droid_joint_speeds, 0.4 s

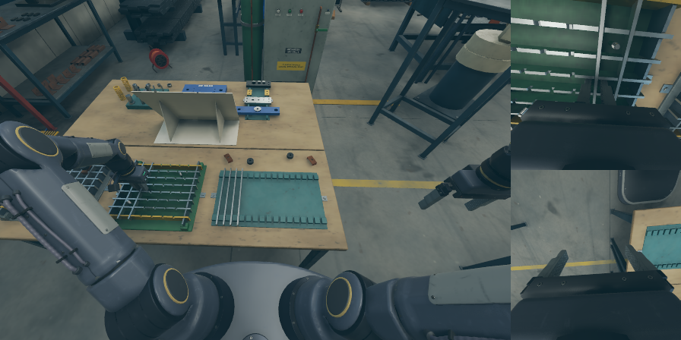R joints 21 -1 -19 98 -17 71 -36, 294 -488 259, 0 0 -100, 0 100 0, 110. L joints 31 38 -2 87 -22 46 -19, 450 469 41, 0 0 -100, 0 100 0, 17. Torso joints 521. Base. Camera 46 2 723, 60 2 -80, 3 -100 0

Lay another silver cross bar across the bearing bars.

[0.00, 0.00, 0.00, 0.00, 0.00, 0.00, 0.00, 0.00, -0.05, -0.13, 0.01, 0.02, 0.02, 0.12, 0.01, 0.85, 0.000, 0.000, 0.000, 0.000]
